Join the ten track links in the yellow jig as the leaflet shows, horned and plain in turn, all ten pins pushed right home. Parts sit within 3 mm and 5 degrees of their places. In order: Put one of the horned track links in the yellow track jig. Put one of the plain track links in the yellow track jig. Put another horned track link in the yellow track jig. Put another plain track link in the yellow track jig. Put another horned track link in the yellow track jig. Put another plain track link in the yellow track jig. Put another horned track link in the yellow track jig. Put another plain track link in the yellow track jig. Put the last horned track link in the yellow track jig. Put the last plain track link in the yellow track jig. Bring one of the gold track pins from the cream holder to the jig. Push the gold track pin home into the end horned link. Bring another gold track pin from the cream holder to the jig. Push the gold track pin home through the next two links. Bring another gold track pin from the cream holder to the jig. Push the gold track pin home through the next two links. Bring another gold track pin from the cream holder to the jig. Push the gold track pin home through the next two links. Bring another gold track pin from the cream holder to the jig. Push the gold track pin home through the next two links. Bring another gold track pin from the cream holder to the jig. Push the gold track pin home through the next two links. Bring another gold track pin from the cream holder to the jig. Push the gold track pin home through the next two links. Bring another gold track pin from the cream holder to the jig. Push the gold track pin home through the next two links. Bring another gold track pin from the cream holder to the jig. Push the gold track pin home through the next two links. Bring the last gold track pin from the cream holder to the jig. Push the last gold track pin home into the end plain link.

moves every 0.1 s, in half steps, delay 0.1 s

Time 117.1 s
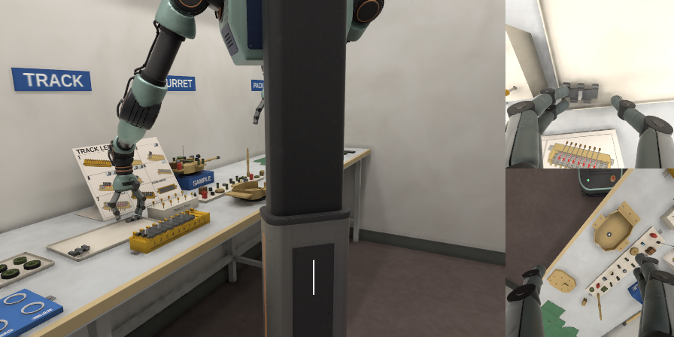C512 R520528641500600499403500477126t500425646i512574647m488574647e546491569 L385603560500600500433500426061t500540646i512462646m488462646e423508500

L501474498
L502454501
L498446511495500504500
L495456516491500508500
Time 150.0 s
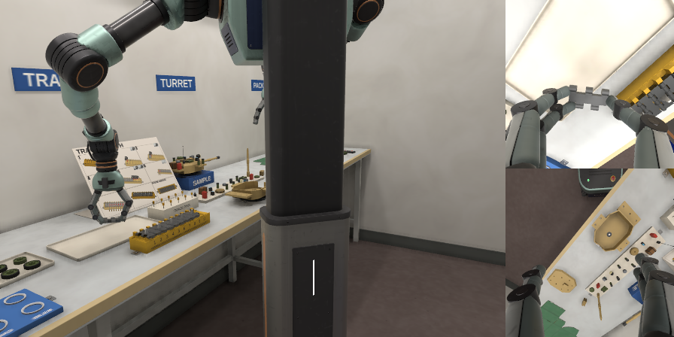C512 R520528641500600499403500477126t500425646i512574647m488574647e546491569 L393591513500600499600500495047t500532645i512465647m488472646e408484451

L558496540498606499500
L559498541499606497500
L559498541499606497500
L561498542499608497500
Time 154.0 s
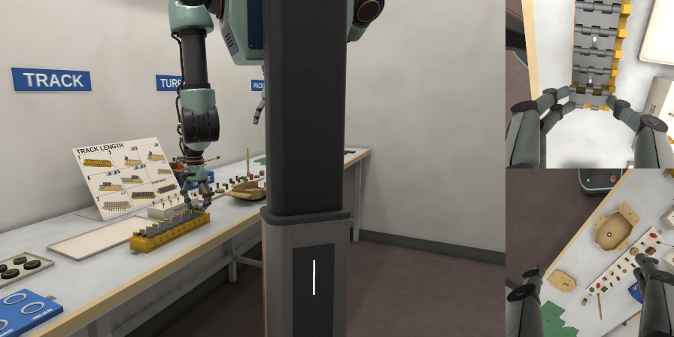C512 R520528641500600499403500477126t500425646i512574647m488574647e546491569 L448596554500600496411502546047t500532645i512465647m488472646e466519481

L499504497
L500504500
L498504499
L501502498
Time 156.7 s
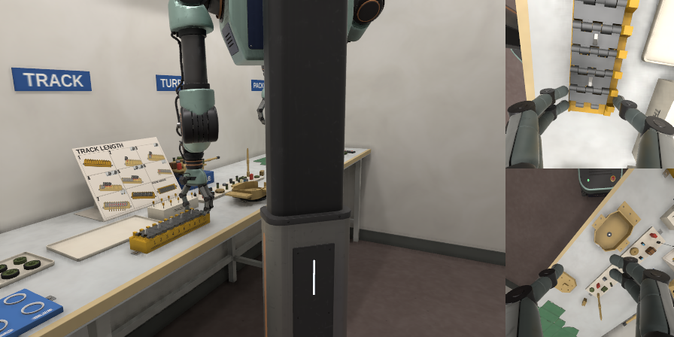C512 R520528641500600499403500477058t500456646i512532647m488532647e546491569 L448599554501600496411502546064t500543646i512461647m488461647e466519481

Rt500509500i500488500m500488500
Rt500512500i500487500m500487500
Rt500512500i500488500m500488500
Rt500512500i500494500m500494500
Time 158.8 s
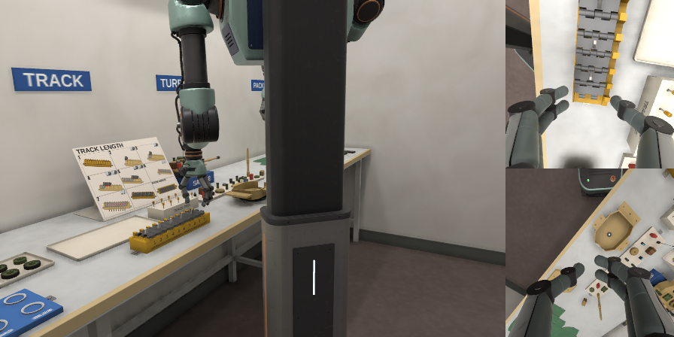C512 R520528641500600499403500477014t500484646i512515647m488515647e546491569 L448588553500600496411502545061t500539645i512461647m488461647e466519479

hold
hold
hold
hold
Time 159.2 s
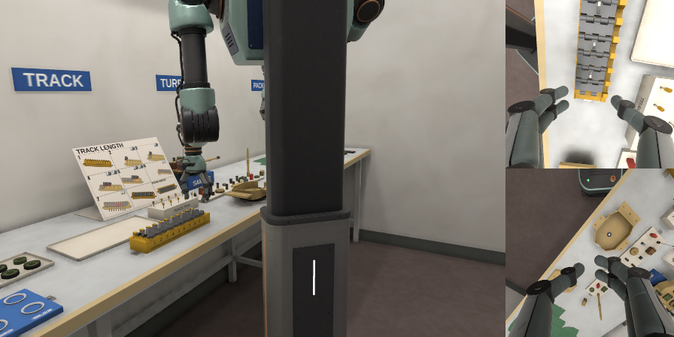C512 R520528641500600499403500477014t500484646i512515647m488515647e546491569 L448587554501600496411502545062t500540646i512461647m488461647e466519479

hold
R503496495
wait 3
B500500501
B499499504
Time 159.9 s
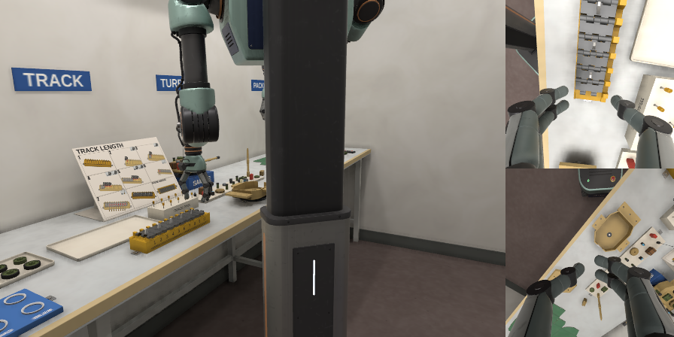C512 R520528641500600499403500477014t500484646i512515647m488515647e546491569 L448587554501600496411502545062t500540646i512461647m488461647e466519479

B498499510
B496498516
B495498522
B493497528
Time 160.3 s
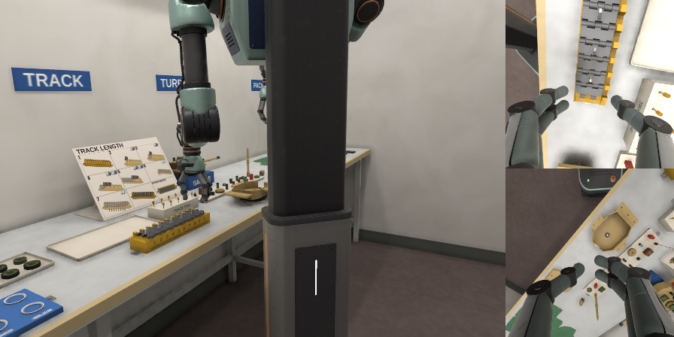C512 R515528640500600499404500473014t500484646i512515647m488515647e544491569 L446587549501600496409502542062t500540646i512461647m488461647e468519475

B492496533
B491495539
B491495543
B489494549
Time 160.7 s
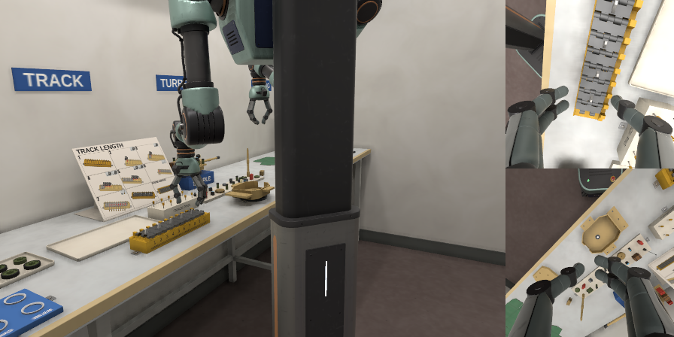C512 R501528634500600499407500462014t500484646i512515647m488515647e537491567 L442587537501600496405502531062t500540646i512461647m488461647e472519466

B488493553
B487493558
B486493562
B485492566
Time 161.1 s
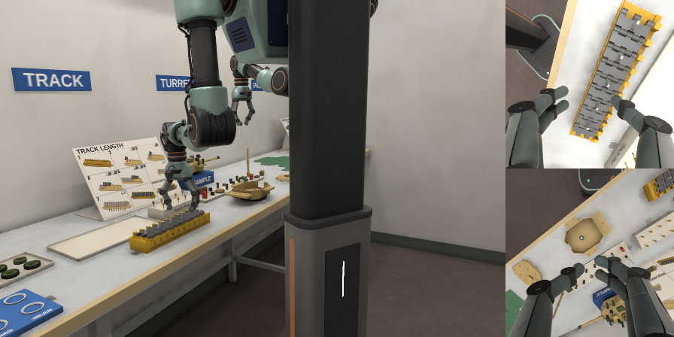C512 R481528624501600499415500448014t500484646i512515647m488515647e528491564 L439587519502600496401502515062t500540646i512461647m488461647e480519453

B484491572
B484491573
B483490576
L503498499 B482490579
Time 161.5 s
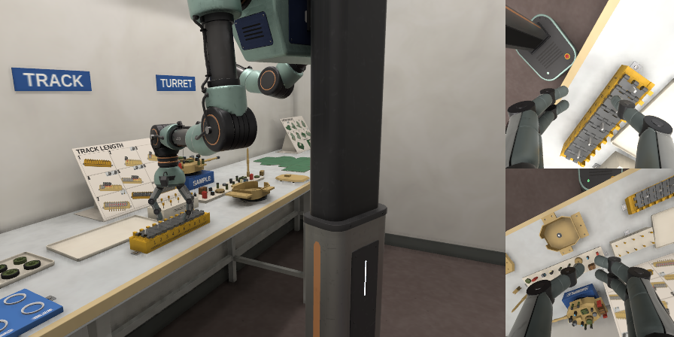C512 R461528608501600499426500433014t500484646i512515647m488515647e517491557 L439587497503600497400502497062t500540646i512461647m488461647e494519439

B482489582
B482489583
B481489586
B480489588
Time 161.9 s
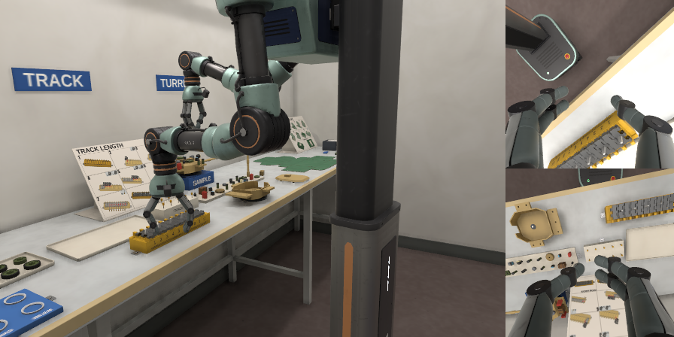C512 R437528580501600500447500415014t500484646i512515647m488515647e506491547 L447587467503600497405502470062t500540646i512461647m488461647e513519427

B481489587
B481489589
B480488590
B480488588
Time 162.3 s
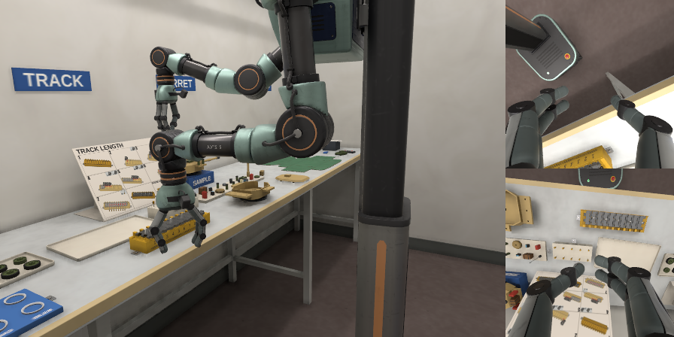C512 R423528548501600500470500404014t500484646i512515647m488515647e498491534 L461587441504600499416503446062t500540646i512461647m488461647e535519419

B480488589
B481489588
R503498502 B481489588
B481489586
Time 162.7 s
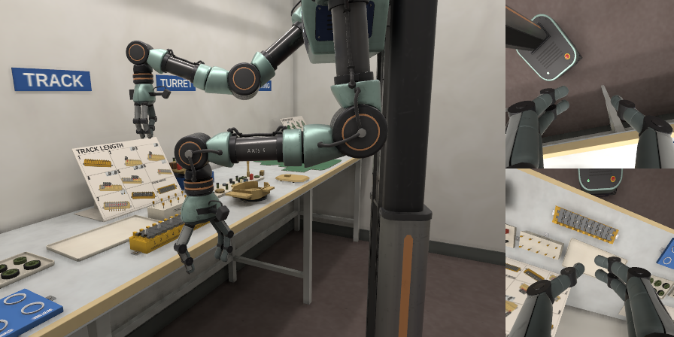C512 R418528518501600500492500400014t500484646i512515647m488515647e494491519 L479587423504600499430502429062t500540646i512461647m488461647e559519417

B481489584
B482490582
B483490580
B483491575
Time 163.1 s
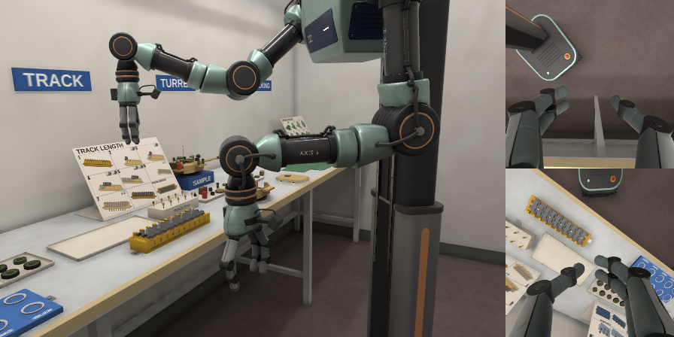C512 R420528485501600500517500401014t500484646i512515647m488515647e493491505 L502587407504600500449502414062t500540646i512461647m488461647e580519421

B484491571
B485492568
B486492563
B487493559
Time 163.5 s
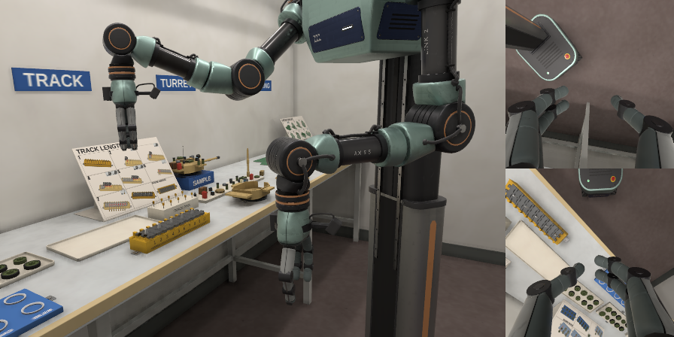C512 R428528458501600501536500407014t500484646i512515647m488515647e495491493 L524587399504600501467502405062t500540646i512461647m488461647e597519428

B488493555
B488494551
B489494546
B491495539
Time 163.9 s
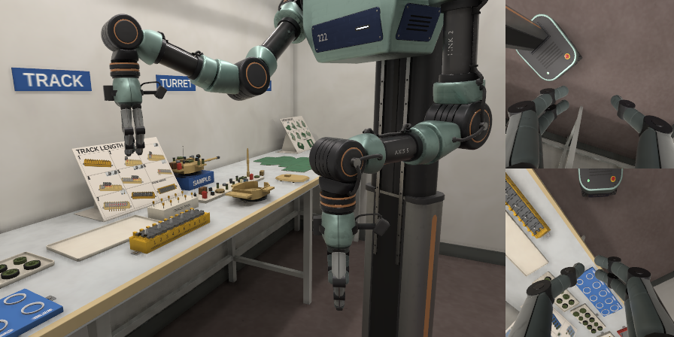C512 R437528439501600501550500414014t500484646i512515647m488515647e498491485 L541587396504600502483502402062t500540646i512461647m488461647e609519436

B493496534
B494497528
B495497523
B496498518
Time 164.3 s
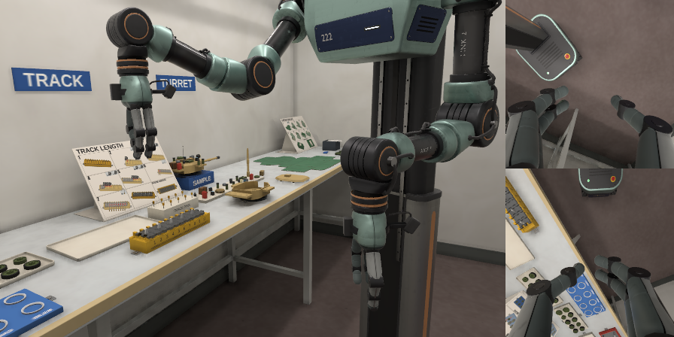C512 R444528428501600501559500419014t500484646i512515647m488515647e501491480 L553587395504600502493502400062t500540646i512461647m488461647e615519441

B497499512
B498500506
hold
hold
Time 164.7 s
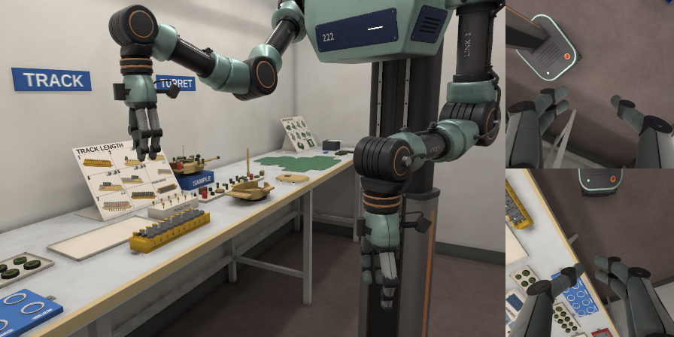C512 R447528426500600501561500421014t500484646i512515647m488515647e501491479 L556587395503600502495502400062t500540646i512461647m488461647e616519442

hold
R498506524502510504500
R493516552505524507500
R489528584510538510500
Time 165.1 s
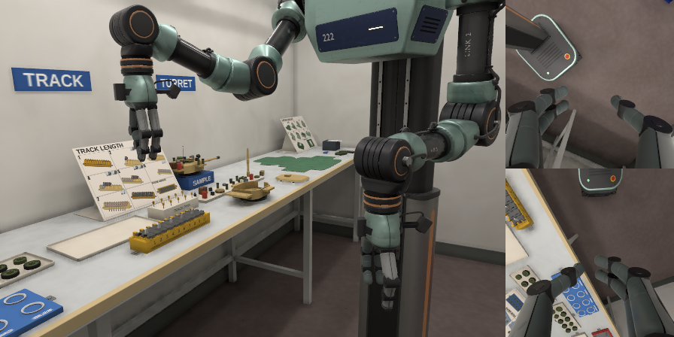C512 R446529428499600502557502418014t500484646i512515647m488515647e503494481 L556587395504600502495502400062t500540646i512461647m488461647e616519442

R484536604510548515500
R483542615511554518500
R481544618511556520500
R480542620510556522500
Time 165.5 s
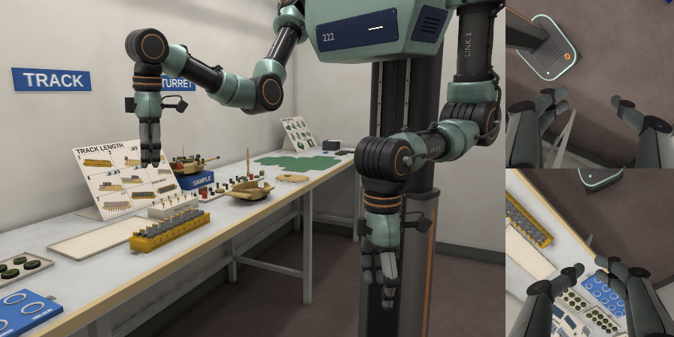C512 R442537450490599511524513404014t500484646i512515647m488515647e507505494 L556587395504600502495502400062t500540646i512461647m488461647e616519442

R481542618509554524500
R480544620506556526500
R481544618505554528500
R481544621504554530500
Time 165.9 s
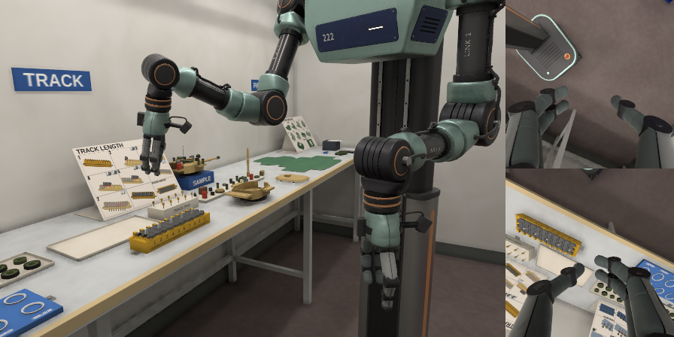C512 R437548478478595523477518404014t500484646i512515647m488515647e511513511 L556587395504600502495502400062t500540646i512461647m488461647e616519442

R482542616501552531500
R480544620500554532500
R481544618499552534500
R481544618496550535500
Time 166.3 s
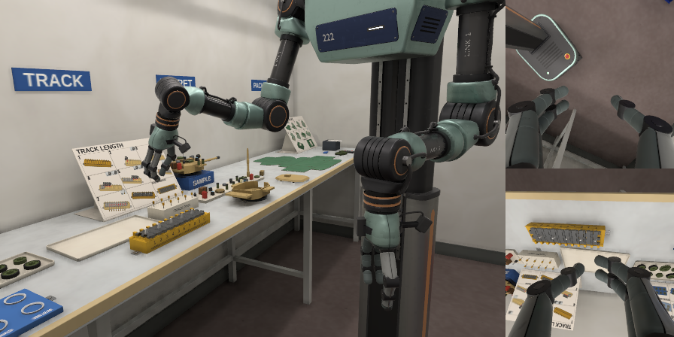C512 R432556500469589533444511418014t500484646i512515647m488515647e513516531 L556587395504600502495502400062t500540646i512461647m488461647e616519442

R482542616495548536500
R482542616495548536500
R482544619493548540500
R482544616490544541500
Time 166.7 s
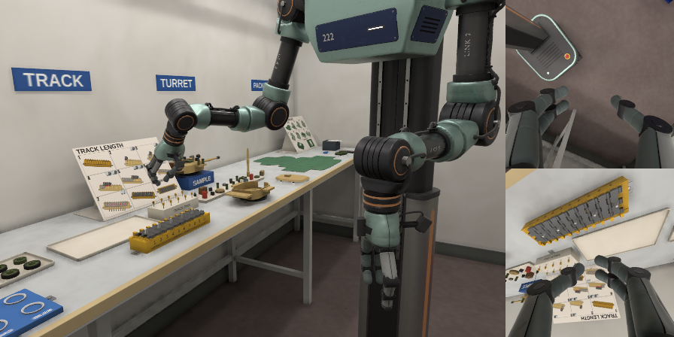C512 R428565524460581543419490443014t500484646i512515647m488515647e515514550 L556587395504600502495502400062t500540646i512461647m488461647e616519442

R482544616490544541500
R482542616489542542500
R481544614488540544500
R480552611488534541500
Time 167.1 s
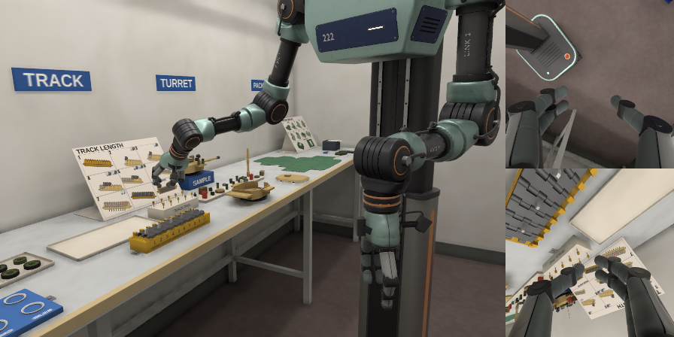C512 R423574549452571552412461472014t500484646i512515647m488515647e515510562 L556587395504600502495502400062t500540646i512461647m488461647e616519442

R478554594490528533500
R482548563493516519500
R485540535497508510500
R491520511
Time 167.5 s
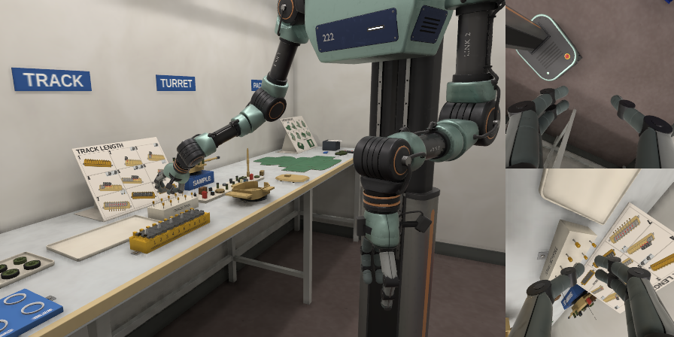C512 R418585567448564556418443489014t500484646i512515647m488515647e513509561 L556587395504600502495502400062t500540646i512461647m488461647e616519442

R499506502
hold
hold
hold
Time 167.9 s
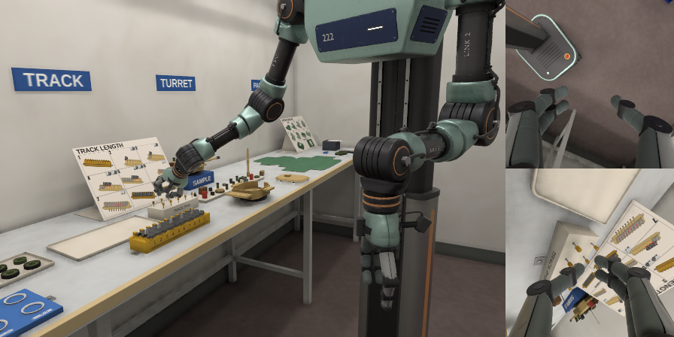C512 R418587568447564556419443489014t500484646i512515647m488515647e512509560 L556587395504600502495502400062t500540646i512461647m488461647e616519442

hold
hold
hold
hold
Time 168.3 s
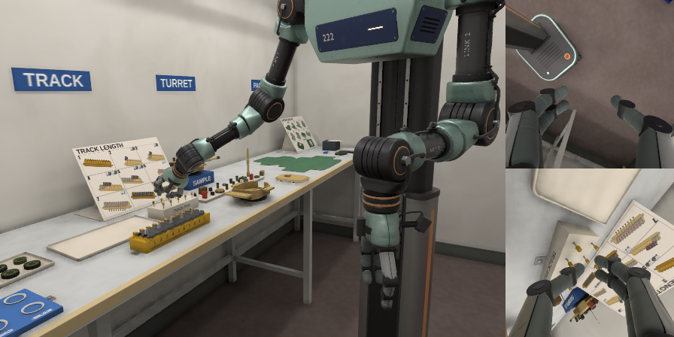C512 R418587567447564556419443489014t500484646i512515647m488515647e512509560 L555587395504600502495502400062t500540646i512461647m488461647e616519442

R502496497
hold
hold
hold
R500512500
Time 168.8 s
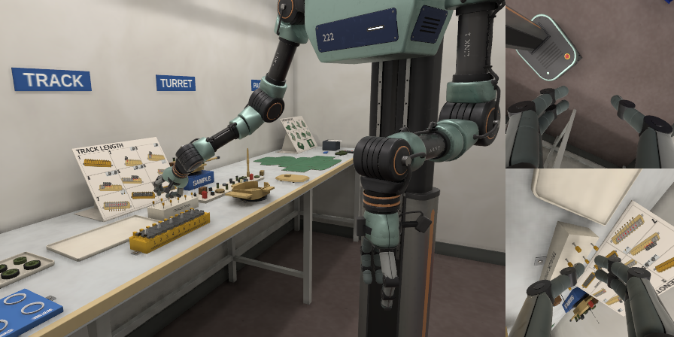C512 R417587567447564556419443489014t500484646i512515647m488515647e512509560 L556587395504600502495502400062t500540646i512461647m488461647e616519442

R501526503
R501532503
R500530504
R501526503
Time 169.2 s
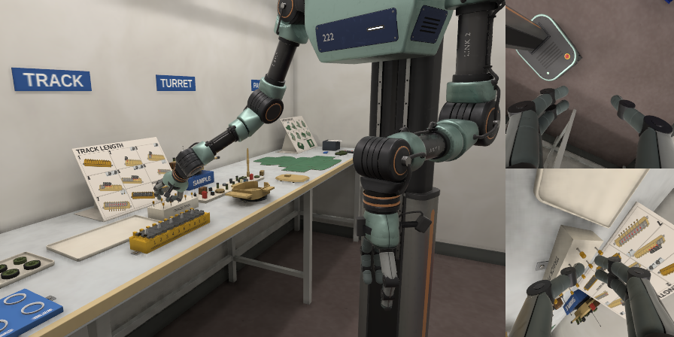C512 R417593568448564556419443489014t500484646i512515647m488515647e510511555 L556587395504600502495502400062t500540646i512461647m488461647e616519442

R502520501
R502508501
hold
hold
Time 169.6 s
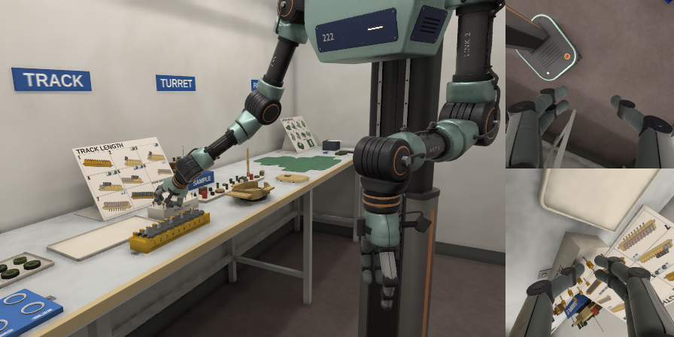C512 R417596568447564556419443489014t500484646i512515647m488515647e509511553 L556587395504600502495502400062t500540646i512461647m488461647e616519442

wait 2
R503498502t500505500i500495500m500495500
R502498504
Rt500505500i500495500m500495500
Rt500505500i500495500m500495500
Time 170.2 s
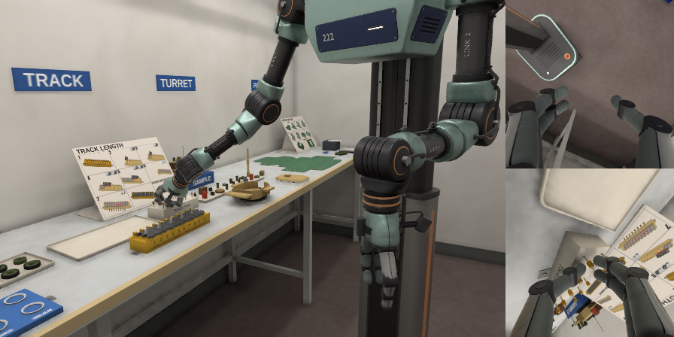C512 R417596568447564556419443489006t500488646i512511647m488511647e509511553 L556587395504600502495502400062t500540646i512461647m488461647e616519442

Rt500505500i500495500m500495500
R502492501t500505500i500494500m500495500
R503472499t500502499i500497499m500499499
R503448499t500505497i500495497m500498498
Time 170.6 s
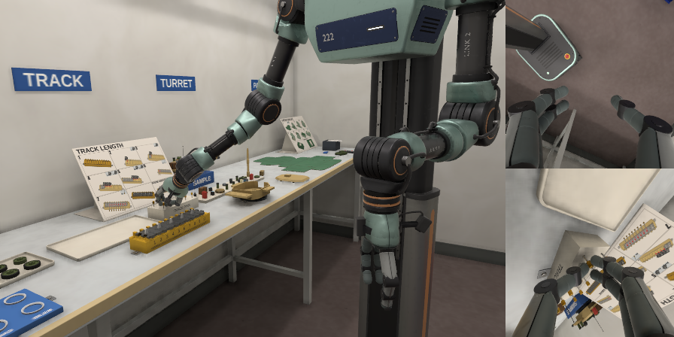C512 R417594568447564556419443489000t500491646i512509648m488506647e510511555 L556587395504600502495502400062t500540646i512461647m488461647e616519442

R503420502t500508495i500493495m500496497
R504406498503496499500i500493496
R509416475511480488500t500508497i500492497m500496499
R516438452520460477500t500507497i500491497
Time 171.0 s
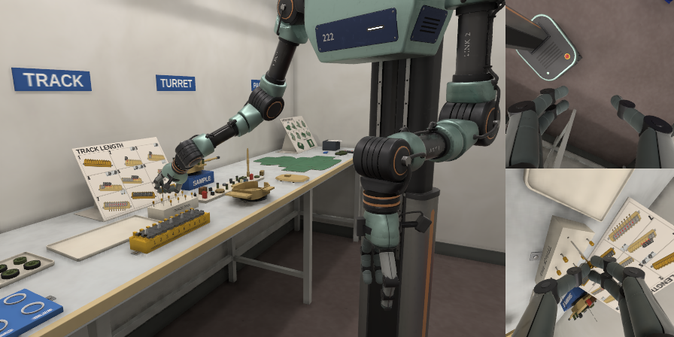C512 R417579568446564555419444486000t500493644i512509646m488503644e513506567 L556587395504600502495502400062t500540646i512461647m488461647e616519442

R521470436528446468500
R521494427533438466500t500506497
R523508421538434466500
R524510422539434469500
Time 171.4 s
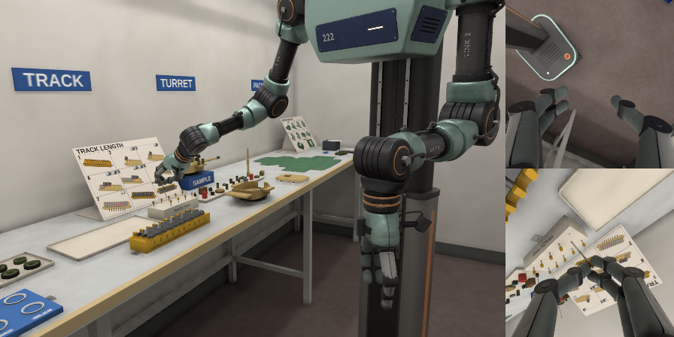C512 R421574554441566546422470445000t500493645i512509647m488503645e519508566 L556587395504600502495502400062t500540646i512461647m488461647e616519442

R523510423540434470500
R524510422539432472500
R524510422540432475500
R523510423541432477500
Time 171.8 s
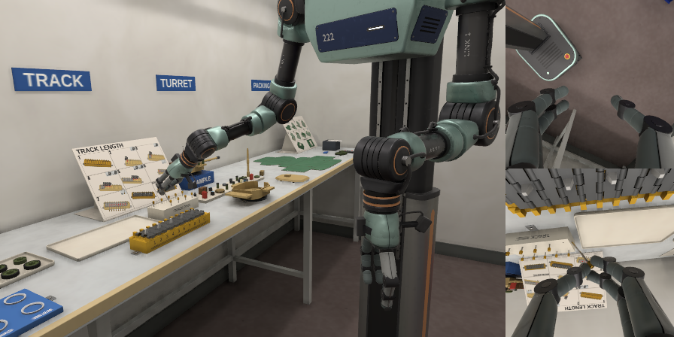C512 R426577535435568534461509408000t500493645i512509647m488503645e525513559 L556587395504600502495502400062t500540646i512461647m488461647e616519442

R523510423544432479500
R523510423545432482500
R522508425544432484500
R523510423545432486500
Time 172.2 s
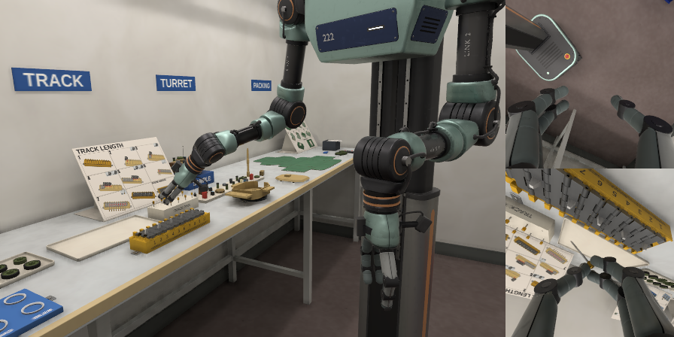C512 R429580520431568524504537407000t500493645i512509647m488503645e532516550 L556587395504600502495502400062t500540646i512461647m488461647e616519442

R522510425547432490500
R525512424549430491500
R524510426548432493500
R523512423547434495500
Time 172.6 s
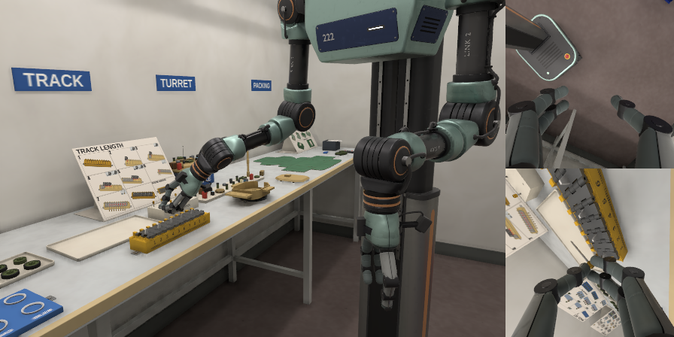C512 R434582504428568512548562438000t500493645i512509647m488503645e538518541 L556587395504600502495502400062t500540646i512461647m488461647e616519442

R521520424549432498500
R519532430546436501500
R516552449534452501500
R507564472520474502500
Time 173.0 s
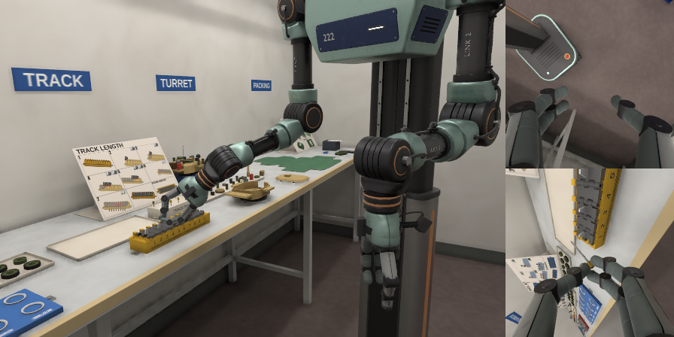C512 R438589488425567500566574492000t500493645i512509647m488503645e540519532 L556587395504600502495502400062t500540646i512461647m488461647e616519442

R502564489509486501500
R500550500
R500526504
R502508501
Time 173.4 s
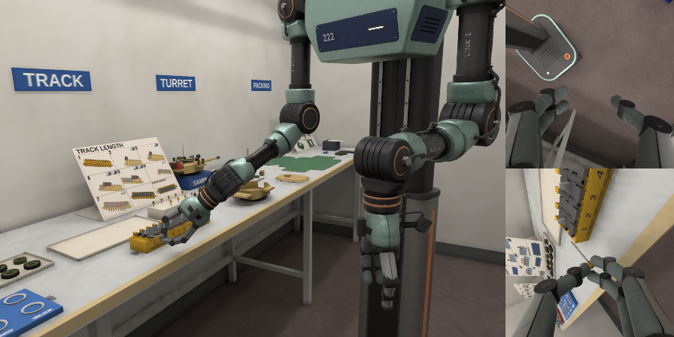C512 R438600486425566498567575499000t500493645i512509647m488503645e535519529 L556587395504600502495502400062t500540646i512461647m488461647e616519442

hold
hold
R502498501
hold
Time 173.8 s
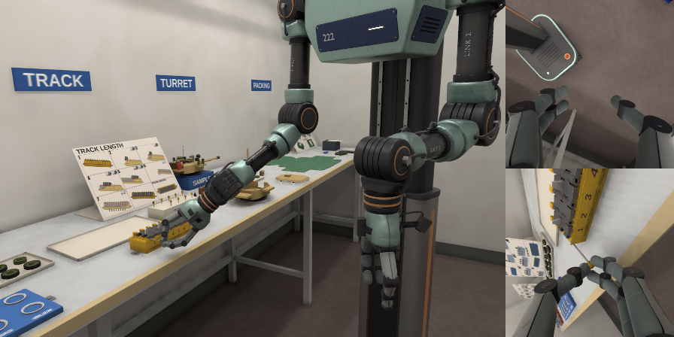C512 R438600486425567498567575499000t500493645i512509647m488503645e535519528 L556587395504600502495502400062t500540646i512461647m488461647e616519442

hold
hold
R501498503
Rt500506498i500490496
R501498503
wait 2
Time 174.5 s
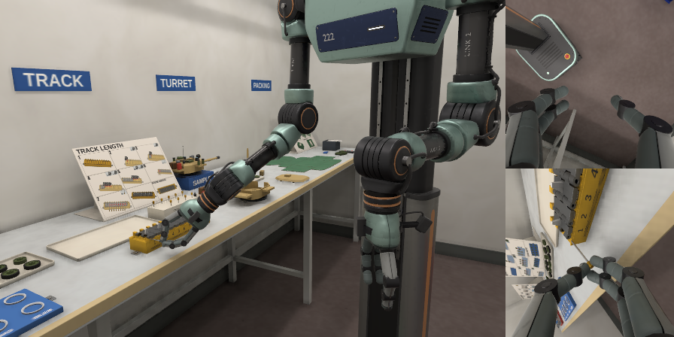C512 R438600486425567498567575499000t500492645i512508647m488502645e535519529 L556587395504600502495502400062t500540646i512461647m488461647e616519442

hold
hold
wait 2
R502500504503502506500
R501500505506502510500
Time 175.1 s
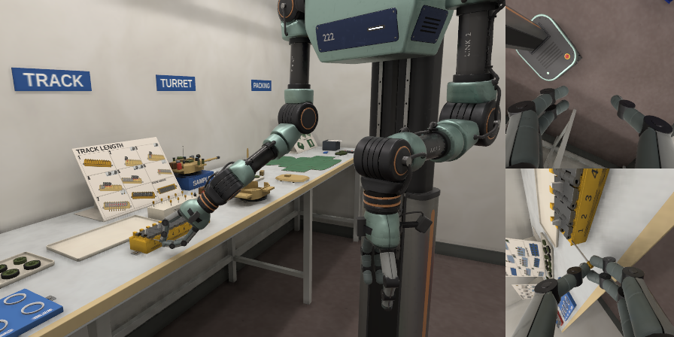C512 R438601487424565500565576499000t500492645i512508647m488502645e535519528 L556587395504600502495502400062t500540646i512461647m488461647e616519442

R501500505505502507500
R498498503
R498498503501500503500
R495498504
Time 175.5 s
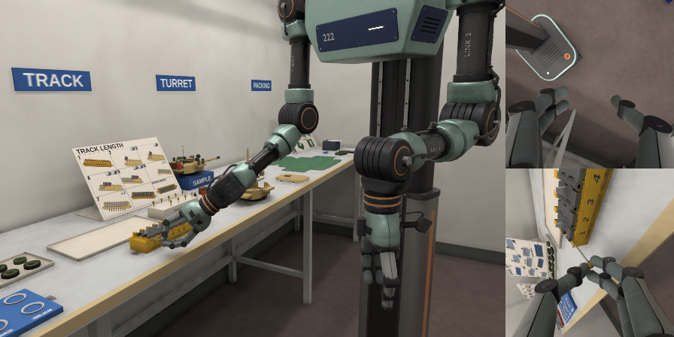C512 R437601487422562501562578500000t500492645i512508647m488502645e535519527 L556587395504600502495502400062t500540646i512461647m488461647e616519442

R496500507
R495498504
hold
hold
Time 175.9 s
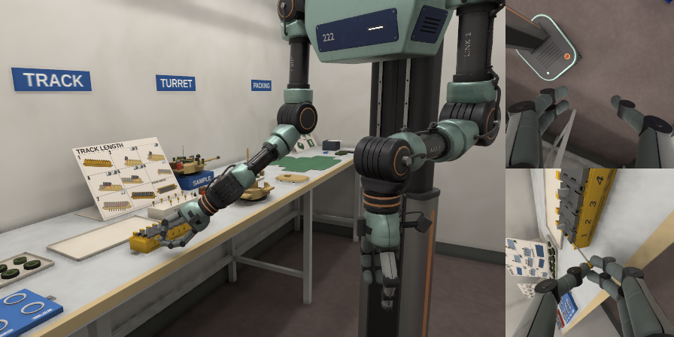C512 R436601488422562501562578500000t500492645i512508647m488502645e534519528 L556587395504600502495502400062t500540646i512461647m488461647e616519442

R502498501
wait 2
R494498506
R487498511
R481498512
R484500512
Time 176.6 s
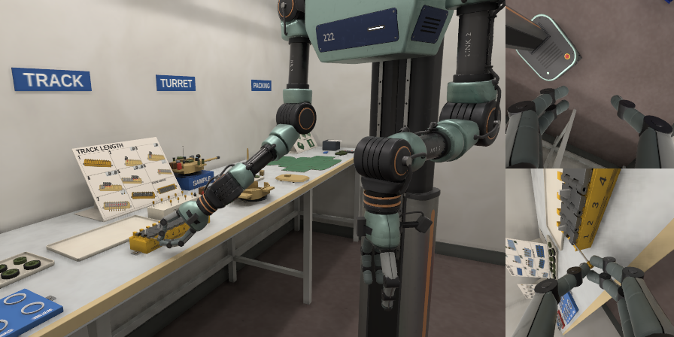C512 R434601489422562501562578500000t500492645i512508647m488502645e532519528 L556587395504600502495502400062t500540646i512461647m488461647e616519442

R491500508
R495498504
hold
hold
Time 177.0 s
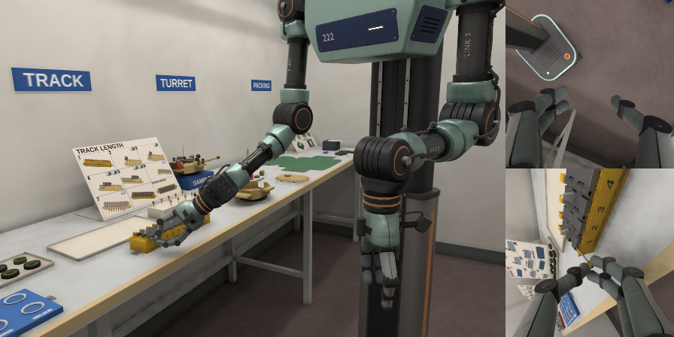C512 R432601490422562501562578500000t500492645i512508647m488502645e531519529 L556587395504600502495502400062t500540646i512461647m488461647e616519442

hold
Rt500506497i500493497
Rt500502499i500498499m500499500
Rt500499500i500501500m500501500
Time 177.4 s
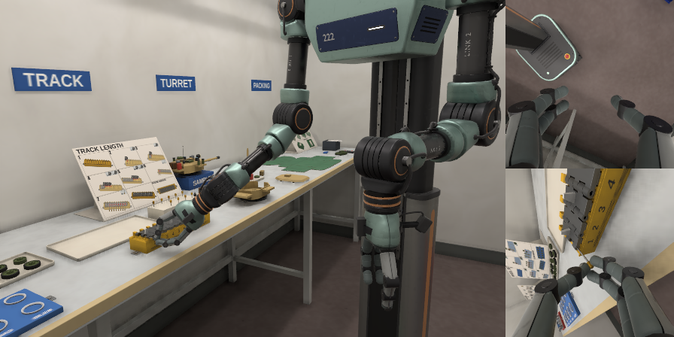C512 R432601490422562501562578500000t500492645i512509647m488503645e531519529 L556587395504600502495502400062t500540646i512461647m488461647e616519442

Rt500497500i500502500m500502500
Rt500496500i500503500m500504500
Rt500495500i500504500m500505500
Rt500494500i500505500m500509501
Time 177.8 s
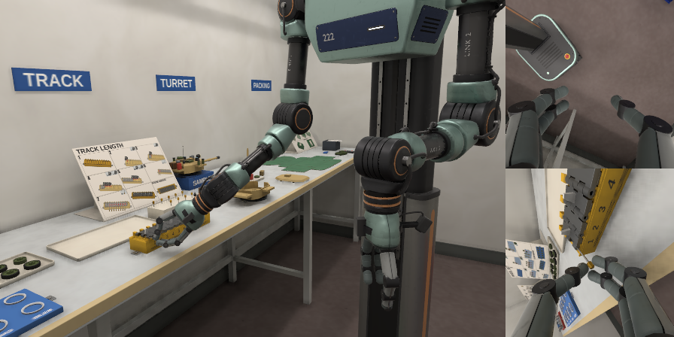C512 R432601490422562501562578500005t500487645i512513647m488506645e531519529 L556587395504600502495502400062t500540646i512461647m488461647e616519442

Ri500503500m500508502
Rm500507502
Rm500504501
R504498500
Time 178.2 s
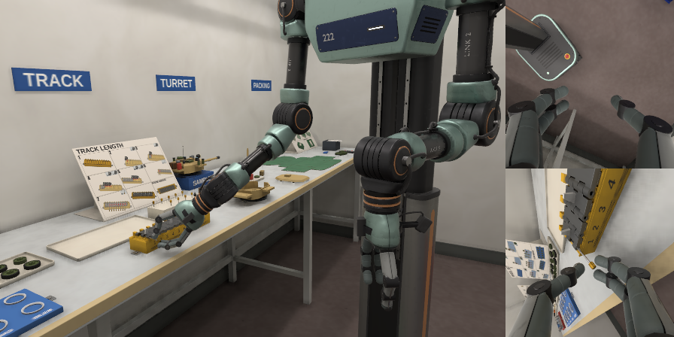C512 R432601490422562501562578500013t500484645i512515647m488514647e531519529 L556587395504600502495502400062t500540646i512461647m488461647e616519442

R512500495505496499500
R519500488514488499500
R521496480532474500500
R517492475548462500500
